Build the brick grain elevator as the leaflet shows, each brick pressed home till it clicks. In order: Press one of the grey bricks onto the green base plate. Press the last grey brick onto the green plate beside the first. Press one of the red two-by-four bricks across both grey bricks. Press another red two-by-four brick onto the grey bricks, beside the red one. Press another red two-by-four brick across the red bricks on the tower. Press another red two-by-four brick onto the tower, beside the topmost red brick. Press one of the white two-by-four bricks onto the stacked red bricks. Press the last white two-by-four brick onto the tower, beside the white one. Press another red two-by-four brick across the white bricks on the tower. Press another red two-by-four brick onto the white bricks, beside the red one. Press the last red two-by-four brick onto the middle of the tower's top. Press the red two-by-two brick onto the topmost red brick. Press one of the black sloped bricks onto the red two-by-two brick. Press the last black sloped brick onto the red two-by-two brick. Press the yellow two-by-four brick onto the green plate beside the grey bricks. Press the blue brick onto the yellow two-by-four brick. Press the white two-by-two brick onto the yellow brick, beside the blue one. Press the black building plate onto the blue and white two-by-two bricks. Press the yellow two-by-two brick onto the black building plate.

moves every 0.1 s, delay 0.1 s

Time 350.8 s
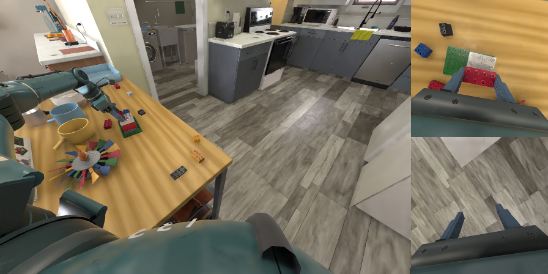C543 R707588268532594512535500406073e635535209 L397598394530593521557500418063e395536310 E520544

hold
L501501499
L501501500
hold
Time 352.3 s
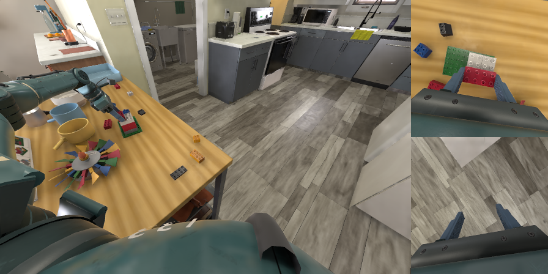C543 R707588268532594512535500406073e635535209 L397599394530593521557500418063e395536310 E520544

L499501500
L500501499
hold
L501501500
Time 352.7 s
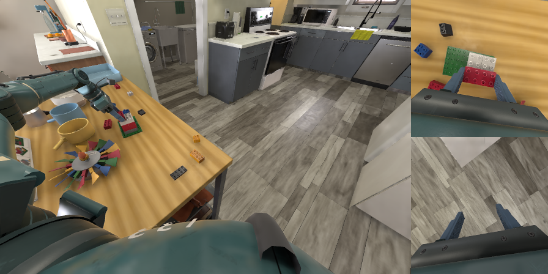C543 R707588268532594512535500406073e635535209 L397599394530593521558500418063e395536310 E520544

hold
hold
L500502500
hold
hold
L500501500
L500499500
hold
L500500501
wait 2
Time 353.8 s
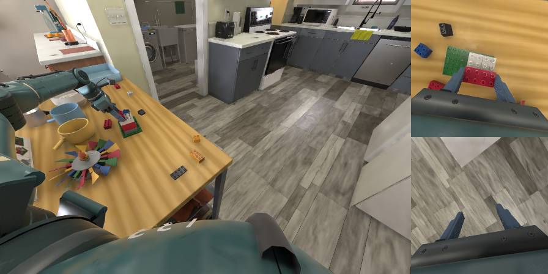C543 R707588268532594512535500406073e636535209 L397599394530593521557500418063e395536310 E520544

hold
L500501499
hold
L501501500
hold
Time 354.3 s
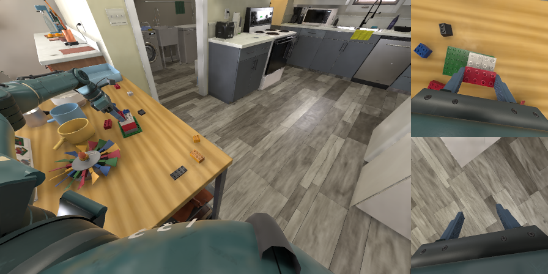C543 R707588268532594512535500406073e635535209 L397599394530593521557500418063e395536310 E520544

L500501500
L500502500
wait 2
L501508501499500501500
L501513501498500502500
L501516501498500503500
L502518501
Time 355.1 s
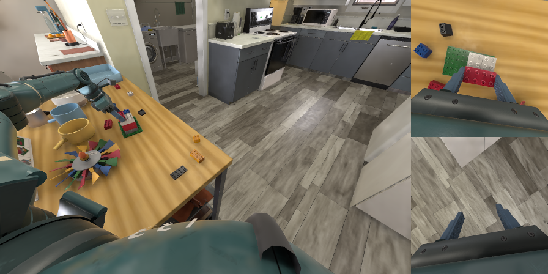C543 R707588268532594512535500406073e635535210 L397599395529593521558500418063e395536312 E520544

L502516501499500499500
L502516501501500497500
hold
hold
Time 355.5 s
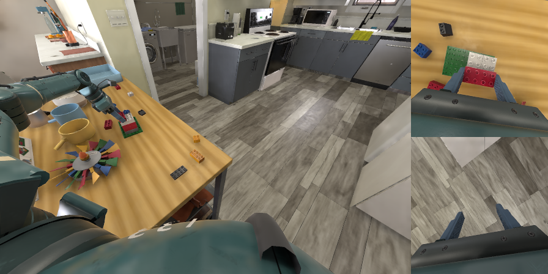C543 R707588268532594512535500406073e635535210 L397600395531593522558500418063e395537312 E520544

L502516501498500501500
L502516501497500503500
hold
hold
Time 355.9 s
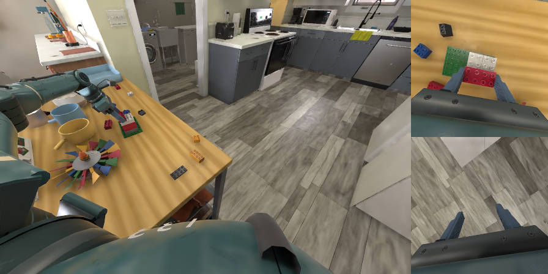C543 R707588268532594512535500406073e635535210 L397600395530593522558501418063e395537311 E520544

L501508500499500500500
L501501500500500500510
L501500500
hold
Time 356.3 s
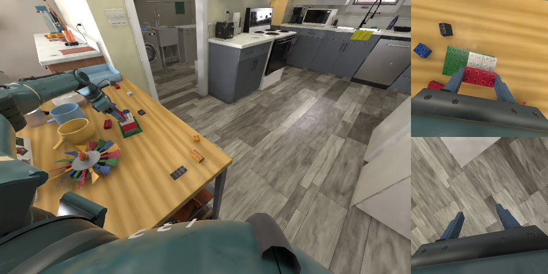C543 R707588268532594512535500406073e635535209 L397600394530593522558501418064e395536310 E520544

hold
L500497500
L499488500
L499475500
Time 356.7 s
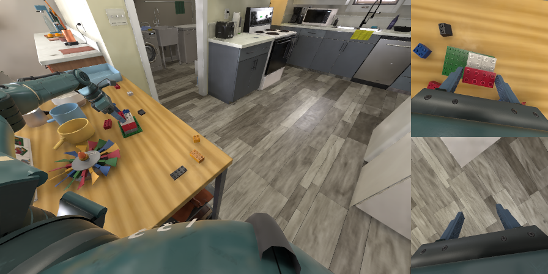C543 R707588268532594512535500406073e636535209 L398599394530593522558500418073e395536310 E520544

L500461500e498486496
L500452500e499483497
L500446499e501480500
L500445499
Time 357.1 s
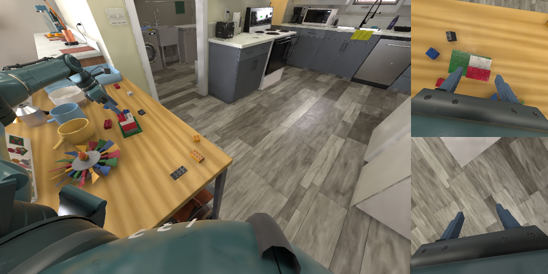C543 R707588268532594512535500406073e636535209 L398585394530593522558500418073e394532308 E520544

L501444499
L501445500500500501500
L500449500
L500455500
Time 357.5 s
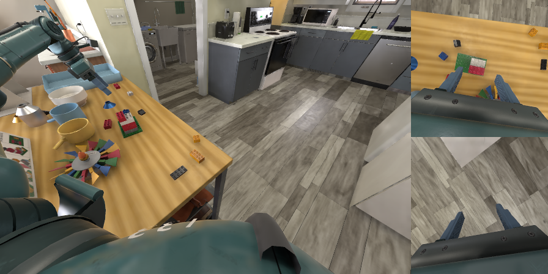C543 R707588268532594512535500406073e636535209 L398561393530593522558500418073e396523309 E520544

L500466501
L499476502
L499485502500499500500
L499491502
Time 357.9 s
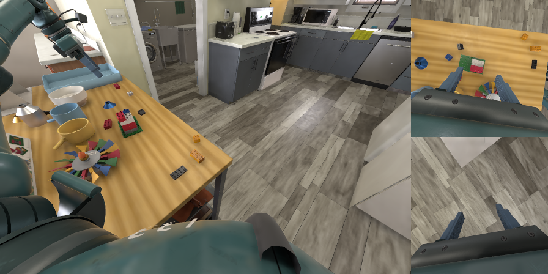C543 R707588268532594512535500406073e635535209 L398547394530593522557500418073e402517313 E520544

hold
L500500501
hold
hold
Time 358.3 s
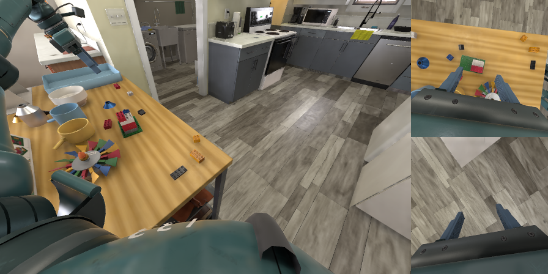C543 R707588268532594512535500406073e635535209 L398544394530593522558500419073e404515315 E520544

B499500500
B493497501
L500500500 B481490503
B468483506
B457478508
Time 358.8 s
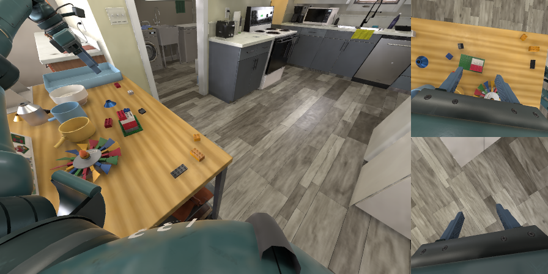C544 R707588267532594511535499406073e636535208 L398544394530593522558500419073e405515314 E520544

B449474510
B445472510
B445472510
B450474509
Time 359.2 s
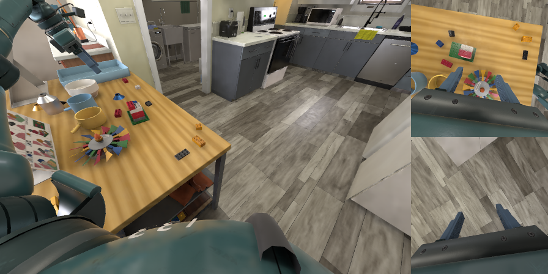C544 R707588267532594511535500406073e636535209 L398544394530593522558500419073e405515315 E520544

B457478508
B468483506
B480490504
hold
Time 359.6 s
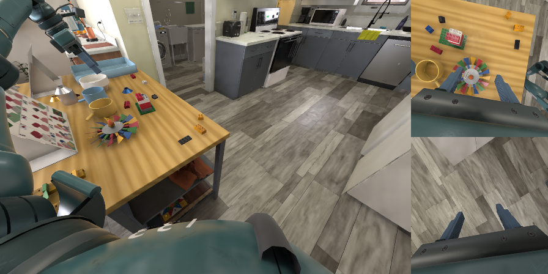C543 R707588268532594512535500406073e635535210 L398543394530593522558501419073e404516315 E520544

B499502502
B499507503
B496510506
B494514507
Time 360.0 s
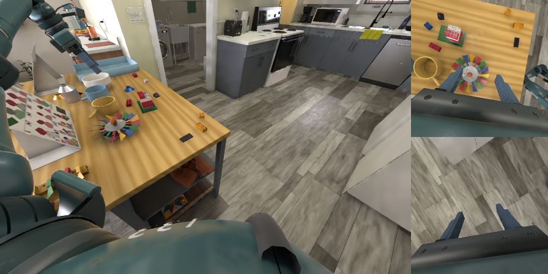C544 R707588268532594512535500406073e635535209 L398544394530593522558500419073e404515314 E520544

B492517510
B491521511
B490524513
B488527515
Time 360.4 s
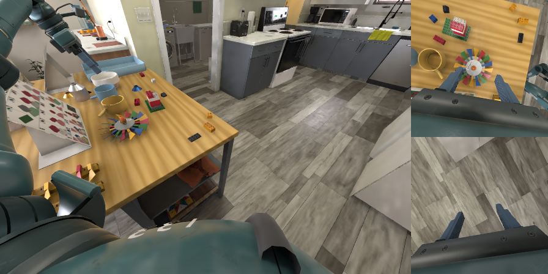C543 R707588268532594512535500406073e635535209 L398544394530593522558500419073e404515315 E520544

B487529517
B486532518
B486534519
B485536520
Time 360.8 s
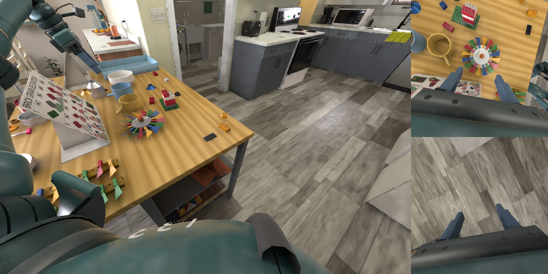C543 R707588268532594512535500406073e635535209 L398544394530593522558500419073e404515315 E520544

B484537521
B483538521
B483539522
B483540522
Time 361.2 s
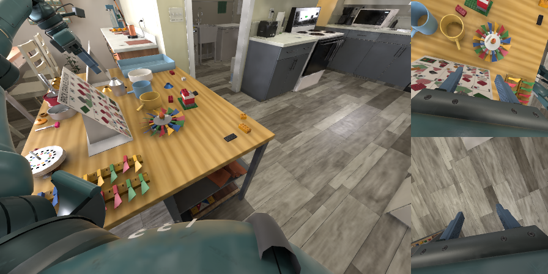C543 R707588268532594512535500406073e635535209 L398544394530593522558500419073e404515315 E520544

B483540522
B483540522
B483539522
B484537521
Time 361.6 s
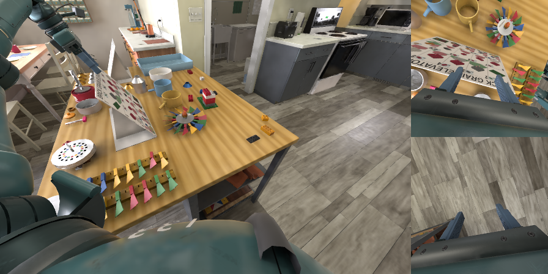C543 R707588268532594511535500406073e636535209 L398544394530593522558500419073e404515315 E520544

B484536520
B485534519
B486532518
B488530517
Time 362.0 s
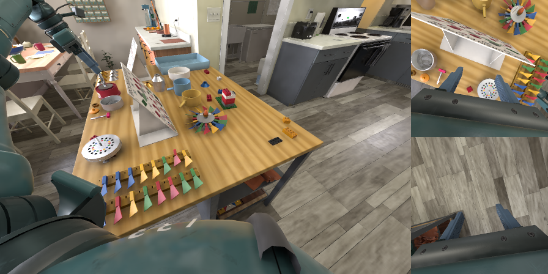C543 R707588268532594511535500406073e636535209 L398544394530593522558500419073e404515315 E520544

B489527515
B490524513
B491521511
B493517510
